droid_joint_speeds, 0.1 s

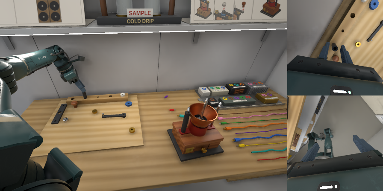R joints -3 117 35 124 -51 97 -134, 291 -299 1080, 0 0 -100, 0 -100 0, 110. L joints 100 78 -112 45 -62 74 -66, 430 677 864, 29 -16 -94, -47 -88 1, 36. Torso joints 314. Base. Head 35 35. Camera 102 50 1258, 67 46 -58, 57 -82 0

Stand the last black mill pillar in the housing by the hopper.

[0.00, 0.00, 0.00, 0.00, 0.00, 0.00, 0.00, 0.00, 0.00, 0.00, 0.00, 0.02, 0.00, -0.01, 0.02, 0.67, 0.000, 0.000, 0.000, 0.00, 0.00, 0.00]
